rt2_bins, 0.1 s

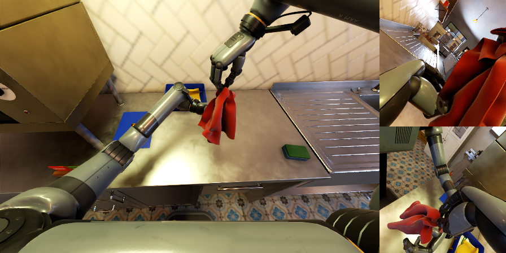R 468 -109 1237, 1 -9 -100, -26 96 -9, 0, tips 17 44 122, 25 58 123, 6 51 124, -14 43 56. L 456 -133 1070, -91 -39 -14, -39 92 -2, 29, tips 17 -24 123, 26 -70 124, 6 -70 125, -13 -40 67. Base. Head 0 52. Camera 126 -1 1466, 62 0 -78, 0 -100 0

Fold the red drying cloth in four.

0 128 128 128 128 128 128 255 128 128 128 128 128 128 128 128 128 128 128 128 127 127 128 128 128 127 177 128 128 128 128 128 128 128 128 128 128 128 128 128 128 128 128 128
